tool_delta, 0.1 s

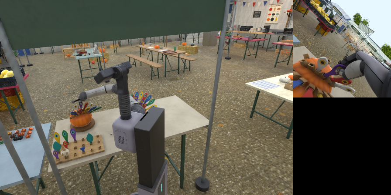R -629 682 1360, -27 93 26, -41 -35 84, 0, tips 13 31 103, 20 44 105, 5 42 105, -9 37 47. Base. Camera 936, -2 43 90, 100 5 0

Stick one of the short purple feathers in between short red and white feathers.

R500501493500500500501t502528486i497486493m499482487r500499500 B500500500
